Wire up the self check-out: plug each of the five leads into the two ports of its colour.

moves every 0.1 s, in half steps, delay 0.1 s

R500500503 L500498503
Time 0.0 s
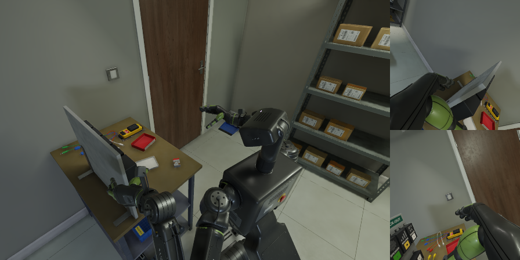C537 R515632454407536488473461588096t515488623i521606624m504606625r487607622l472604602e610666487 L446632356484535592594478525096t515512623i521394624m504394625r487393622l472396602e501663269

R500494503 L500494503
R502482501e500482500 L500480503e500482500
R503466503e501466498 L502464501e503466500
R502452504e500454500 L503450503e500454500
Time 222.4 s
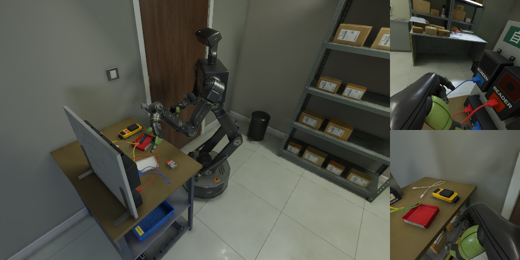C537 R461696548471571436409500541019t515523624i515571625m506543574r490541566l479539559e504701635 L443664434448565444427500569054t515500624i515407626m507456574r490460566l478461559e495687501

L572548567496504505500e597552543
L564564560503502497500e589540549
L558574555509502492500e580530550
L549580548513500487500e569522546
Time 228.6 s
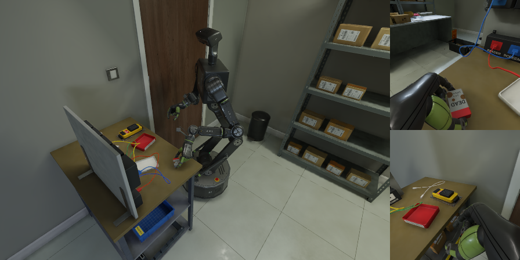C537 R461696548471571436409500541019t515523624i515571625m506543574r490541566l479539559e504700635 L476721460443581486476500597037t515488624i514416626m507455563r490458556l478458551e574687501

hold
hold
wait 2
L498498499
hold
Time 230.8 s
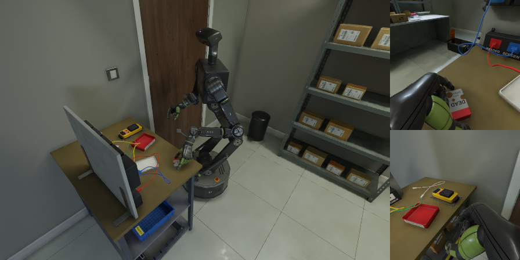C537 R461696548471571436409500541019t515523624i515571625m506543574r490541566l479539559e504701635 L476722460443581487477500597054t515500625i515406626m507456574r490460565l479461559e574686501

L500490503
L503478503e505494491
L503464503e506490487
L506452502e505490484
L503446505e504492485
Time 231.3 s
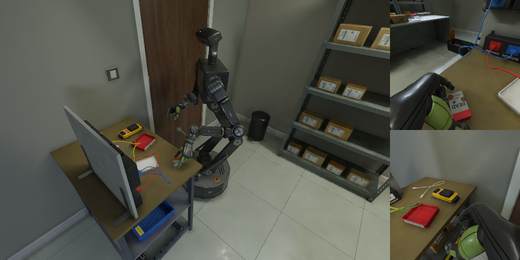C537 R461696548471571436409500541019t515523624i515571625m506543574r490541566l479539559e504700635 L477718460443581487477500597054t515500625i515406626m507456574r490460566l479461559e575685499

L500446510499502502500e501494486
L491446514497506503500
L482454519499510504500
L471452526501512506500
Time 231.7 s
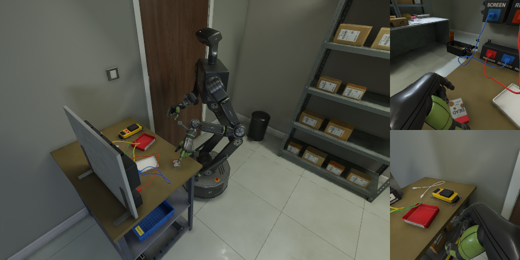C537 R461696548471571436409500541019t515523624i515571625m506543574r490541566l479539559e504701635 L477707462442580488479500598054t515500625i515406626m507456574r490460566l479461559e575684496

L459450534499516507500e475502477
L449446541498522509500e467504471
L443444544498524512500e462506471
L458460533501516508500e468506479
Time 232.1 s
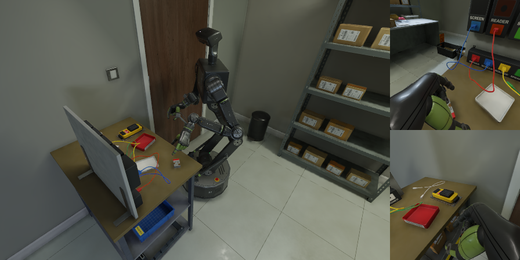C537 R461696548471571436409500541019t515523624i515571625m506543574r490541566l479539559e504700635 L469697469437577494491500600054t515500625i515406626m507456574r490460566l479461559e569685492

L480480518499508504500
hold
L500498503500500500500
hold
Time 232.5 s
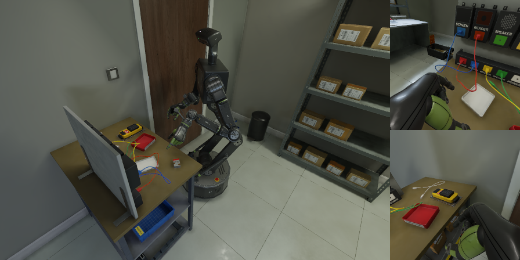C537 R461696548471571436409500541019t515523624i515571625m506543574r490541566l479539559e504700635 L463691473433575499499500600054t515500625i515406626m507456574r490460566l479461559e565685489

L499500502
B500500502
B501500507
B502501516
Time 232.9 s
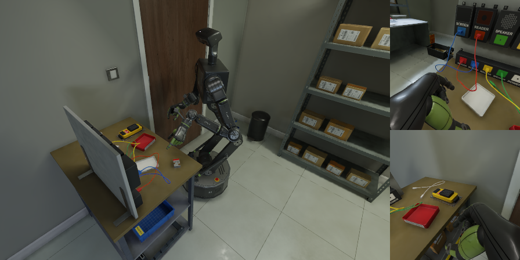C537 R461696547471571436409500541019t515523624i515571625m506543574r490541566l479539559e504700635 L463692473433575499499500600054t515500625i515406626m507456574r490460566l479461559e565686489

B503501525
B503501533
B504501541
B505502548
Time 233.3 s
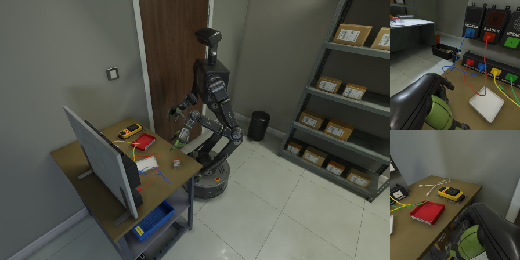C537 R462696542476571434406500534019t515523624i515571625m506543574r490541566l479539559e499700632 L470692468434575495492500600054t515500625i515406626m507456574r490460566l479461559e570686491

B506502555
B506502561
B507502566
B507503571
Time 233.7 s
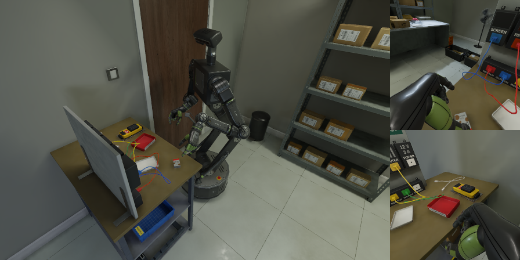C537 R468696529487571431402500519019t515523624i515571625m506543574r490541566l479539559e490700624 L487692457435575484476500597054t515500625i515406626m507456574r490460566l479461559e582686496

B508503576
B508503580
B508503581
B508504583
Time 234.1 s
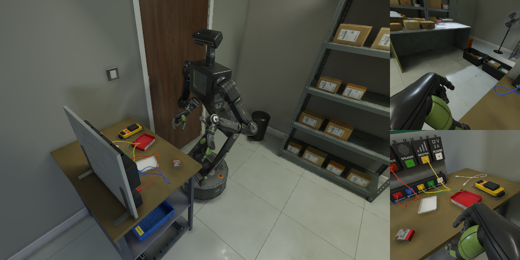C537 R478696514502571429400500497019t515523624i515571625m506543574r490541566l479539559e479700611 L513692448440575470455500589054t515500625i515406626m507456574r490460566l479461559e597686507

B509503584
L500498500 B509503584
B508503582
B508503580
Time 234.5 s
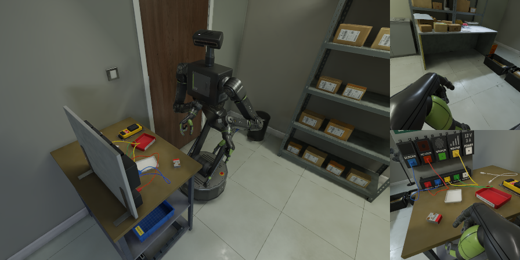C537 R494696499520571432404500472019t515523624i515571625m506543574r490541566l479539559e470700593 L544692444450575456434500575054t515500625i515406626m507456574r490460566l479461559e611686522

B508503578
B508503575
B507503570
B507502564
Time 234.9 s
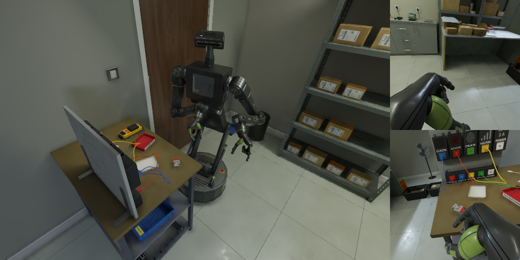C537 R511696490535571439413500451019t515523624i515571625m506543574r490541566l479539559e466700576 L573692447461575446419500558054t515500625i515406626m507456574r490460566l479461559e620685539

B506502558
B505502552
B504502545
B504501537
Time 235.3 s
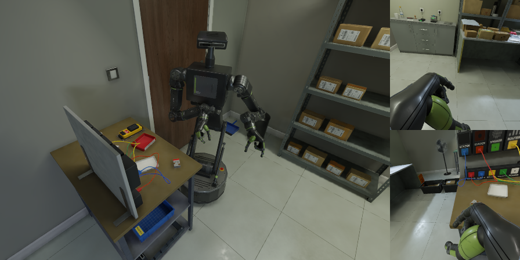C537 R524696485544571445422500437019t515523624i515571625m506543574r490541566l479539559e466700562 L592692454470575440410500544054t515500625i515406626m507456574r490460566l479461559e624685553

B503501528
B502501521
B501501513
hold
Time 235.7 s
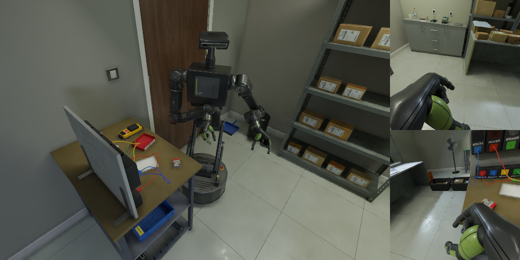C537 R533696484550571450429500429019t515523624i515571625m506543574r490541566l479539559e467700555 L604692460477575437406500534054t515500625i515406626m507456574r490460566l479461559e625686561

hold
hold
hold
R488490496500498500500t500504500i500495500
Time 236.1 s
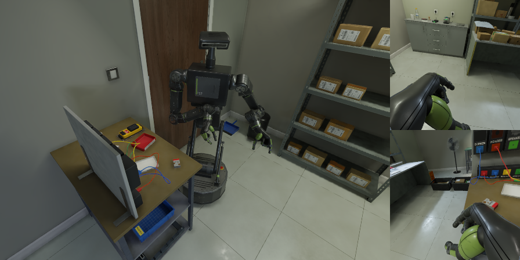C537 R534696484550571451430500429019t515523624i515571625m506543574r490541566l479539559e467701554 L605692460478575437406500533054t515500625i515406626m507456574r490460566l479461559e625686561

R478480489502496501500
R457464480503494503500i500495500
R437450472503490503500t500503500i500497500
R425438465505488504500t501505499i501494498m500500499e451482452
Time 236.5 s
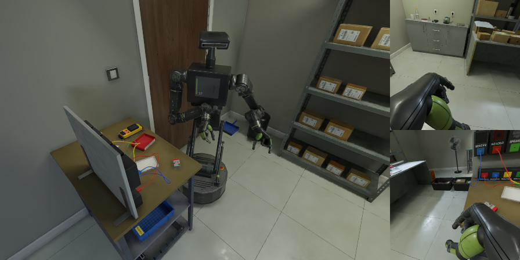C537 R529692482551572453432500427013t515527624i515567625m506543574r490541566l479539559e465700552 L605692460478575437406500533054t515500625i515406626m507456574r490460566l479461559e625686561

R419432463505486504500t500502500i500498500m500501500e447474444
R418430461503486505500t501506499i501493499m500500499l500500499e447470444
R415432462503486505500t501513496i502486496m500500497r500500497l500500498e449466448
R417432463503488505500t500503499i500497499m500500501r500499500l500501500e450462451
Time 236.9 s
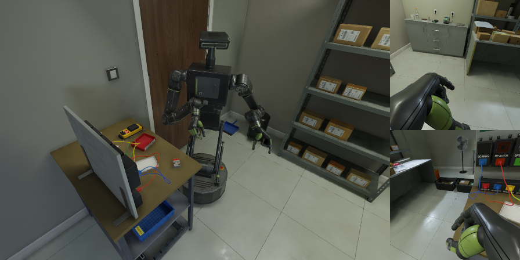C537 R513678474553575460439500420007t516531624i516562625m506544574r490541566l479539559e454695542 L605692460478575437406500533054t515500625i515406626m507456574r490460566l479461559e625686561

R414434466503488505500t499494502i498507502r500500501l500500501
R407440471503490505500t499491503i498511503m500500502r500500502
R402450477503494505500
R397462483503498505500
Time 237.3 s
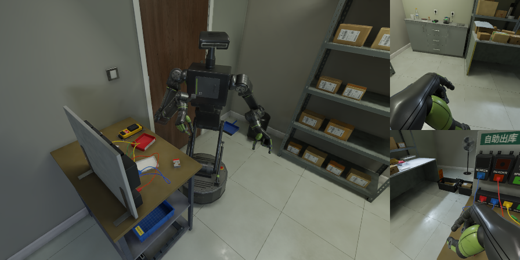C537 R495665467553578467447500415007t515531624i515562625m506544574r490540566l478539559e442687533 L605692460478575437406500533054t515500625i515406626m507456574r490460566l479461559e625685561

R394476491503502505500
R392490502502508504500
R392506512503512503500
R394520522503516503500
